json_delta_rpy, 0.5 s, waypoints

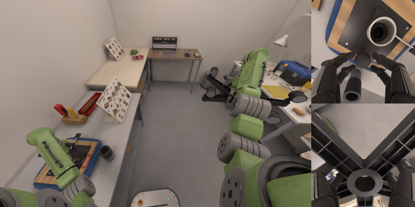R 583 -550 1091, 0 0 -100, 86 -51 0, 118, tips 17 -64 145, 18 70 144, -18 46 146, -18 -40 146. L 389 488 857, 0 0 -100, 94 34 0, 38, tips 19 27 147, 18 -27 146, -18 -27 146, -18 27 146. Base. Camera 117 -11 1550, 70 -7 -71, -10 -100 0

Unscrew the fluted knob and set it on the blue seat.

{"right": {"position": {"x": -0.7, "y": 0.3, "z": 4.8}, "rotation": {"roll": -0.8, "pitch": 0.3, "yaw": 0.0}, "grip": 0.82, "thumb": {"thumb_x": 2.1, "thumb_y": 54.8, "thumb_z": -5.0}, "index": {"index_x": -7.0, "index_y": -72.1, "index_z": -6.5}, "middle": {"middle_x": -4.0, "middle_y": -75.0, "middle_z": -40.0}, "ring": {"ring_x": -3.0, "ring_y": 68.9, "ring_z": -37.5}}, "left": {"position": {"x": -1.3, "y": 0.4, "z": -9.4}, "rotation": {"roll": 0.1, "pitch": -0.1, "yaw": 0.0}, "grip": 0.27, "thumb": {"thumb_x": 0.0, "thumb_y": -4.0, "thumb_z": 0.0}, "index": {"index_x": 0.0, "index_y": 3.0, "index_z": 0.0}, "middle": {"middle_x": 0.0, "middle_y": 3.0, "middle_z": 0.0}, "ring": {"ring_x": 0.0, "ring_y": -3.0, "ring_z": 0.0}}, "base": {"forward": 0.2, "left": -0.1, "turn_left": 0.0}}
